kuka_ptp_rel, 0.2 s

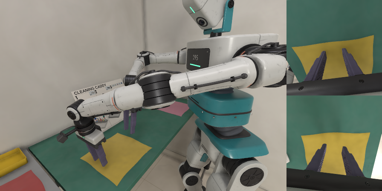R joints 91 27 -107 102 -98 67 39, 456 -67 80, 11 9 -99, -62 79 0, 46. L joints 83 5 -112 37 -66 73 -103, 583 87 35, -11 -13 -99, 76 -65 0, 47. Torso joints 379. Base. Camera 412 580 480, -6 -95 -32, -100 8 -5

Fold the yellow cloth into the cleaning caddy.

R: PTP_REL {A1 -3.42, A2 0.44, A3 -1.61, A4 -1.36, A5 -2.99, A6 -4.45, A7 -8.20}
L: PTP_REL {A1 0.03, A2 0.02, A3 -0.01, A4 0.10, A5 -0.02, A6 -0.02, A7 0.07}
